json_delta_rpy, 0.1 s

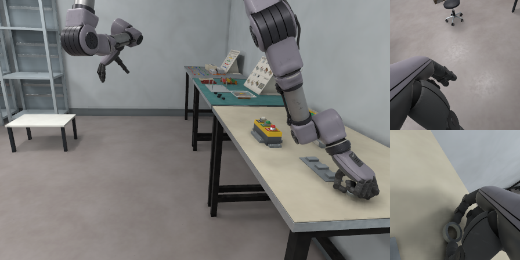R -3 -675 798, 0 0 -100, -39 -92 0, 16, tips 15 24 108, 23 65 108, 5 43 73, -11 40 65, -27 38 59. L 251 345 1023, 40 -8 -92, 49 -82 28, 96, tips 15 12 123, 26 -105 124, 5 -106 125, -16 -106 122, -40 -102 103. Base. Camera -776 -497 1211, 87 36 -34, 39 -92 4

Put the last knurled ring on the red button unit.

{"right": {"position": {"x": 0.5, "y": 0.1, "z": 4.3}, "grip": 0.00, "thumb": {"thumb_x": 0.0, "thumb_y": 1.7, "thumb_z": 0.2}, "index": {"index_x": 0.0, "index_y": -1.6, "index_z": 0.6}}}
